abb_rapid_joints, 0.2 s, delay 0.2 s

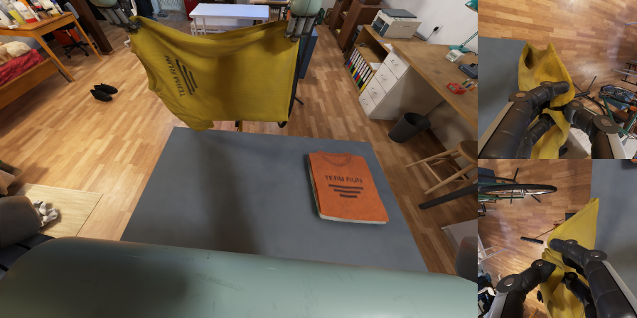R joints 130 6 -122 54 -70 26 -40, 757 -110 545, 50 0 -87, -87 -1 -50, 4, tips 0 -8 144, 23 -1 146, 0 13 146, -23 -1 144. L joints 130 30 -126 44 -73 28 -75, 757 415 553, 50 0 -86, 86 -2 50, 1, tips 0 8 144, 23 5 142, 0 -10 149, -23 4 143. Torso joints 799. Base. Head 5 55. Camera 129 8 735, 57 5 -82, 9 -100 0
T_ROB_R: MoveAbsJ [130.5,6.1,-122.2,54.2,-69.6,26.5,-40.3], vmax, fine, tool0;
T_ROB_R: g_MoveTo 3.9;
T_ROB_R: Set_thumb [0.0,-8.3,143.7];
T_ROB_R: Set_index [23.0,-0.5,145.9];
T_ROB_R: Set_middle [0.0,13.3,146.0];
T_ROB_R: Set_ring [-23.0,-1.4,144.2];
T_ROB_L: MoveAbsJ [130.0,30.0,-126.2,44.4,-73.1,27.9,-75.0], vmax, fine, tool0;
T_ROB_L: g_MoveTo 0.7;
T_ROB_L: Set_thumb [0.0,8.4,143.7];
T_ROB_L: Set_index [23.0,5.4,142.3];
T_ROB_L: Set_middle [0.0,-10.0,148.8];
T_ROB_L: Set_ring [-23.0,3.6,143.4];
Set_torso [799.1];
Set_base [0.0,0.0,0.0];
Set_head [5.0,54.9];

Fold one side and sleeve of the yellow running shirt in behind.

T_ROB_R: MoveAbsJ [130.6,6.5,-122.1,54.7,-69.7,26.3,-40.2], vmax, fine, tool0;
T_ROB_R: g_MoveTo 0.0;
T_ROB_R: Set_thumb [0.0,7.3,135.3];
T_ROB_R: Set_index [23.0,-9.2,141.5];
T_ROB_R: Set_middle [0.0,3.4,142.6];
T_ROB_R: Set_ring [-23.0,-4.2,142.7];
T_ROB_L: MoveAbsJ [130.2,30.2,-126.0,44.9,-73.1,27.5,-74.7], vmax, fine, tool0;
T_ROB_L: g_MoveTo 0.0;
T_ROB_L: Set_thumb [0.0,-7.5,134.7];
T_ROB_L: Set_index [23.0,5.8,142.3];
T_ROB_L: Set_middle [0.0,7.8,141.0];
T_ROB_L: Set_ring [-23.0,6.2,142.4];
